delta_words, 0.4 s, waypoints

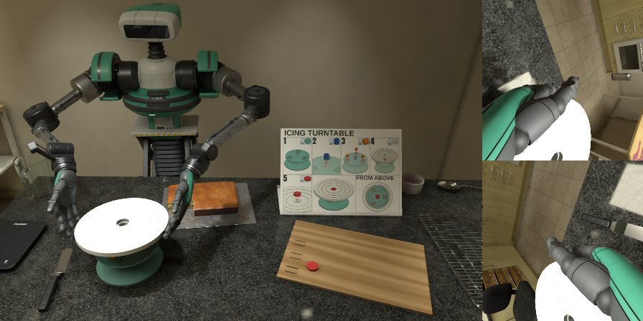R -431 576 818, 83 4 -55, -41 72 -56, 26, tips 69 87 87, 31 123 116, 5 134 119, -20 126 113, -45 106 98. L -233 577 817, -86 5 -51, -38 -72 58, 27, tips 68 -87 86, 31 -125 114, 6 -134 119, -20 -126 113, -45 -107 98. Base. Camera 787, 0 48 88, 100 0 0

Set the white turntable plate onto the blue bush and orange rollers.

R right 1 down 1 tipaway 0 open 1t500500500i501503497m500500500r500499500l501498501 L right 1 down 2 tipaway 0 open 1t500500500i501497496m500500500r501503502l500500501 B500500500
